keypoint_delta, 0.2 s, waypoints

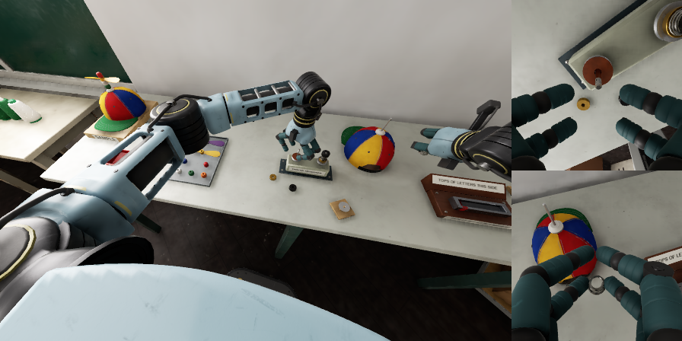R 473 336 328, 36 64 67, 88 0 -47, 1, tips 19 -10 129, 19 7 128, -19 15 131, -19 -16 131. L 133 443 389, 0 100 0, 70 -1 -71, 36, tips 19 26 111, 19 -26 110, -19 -26 111, -19 26 111. Base. Head 17 54. Camera 545, 0 81 58, 100 0 0

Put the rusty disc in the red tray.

R500500500496500503504500498t500500500i500500500m500492497r500509497 L500522500504500497497500503t500500500i500500500m500500500r500500500 B500500500 E500499
